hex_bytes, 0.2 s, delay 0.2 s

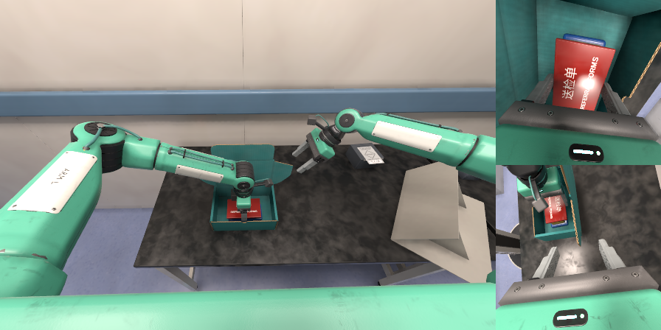R 185 500 452, -57 82 -4, -4 2 100, 71. L -16 671 358, 0 100 0, 3 0 -100, 84. Base. Head -1 49. Camera 728, 0 75 66, 100 0 0

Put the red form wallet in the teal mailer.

8057FE89F8008008009698008008048027F8801173800800800800800
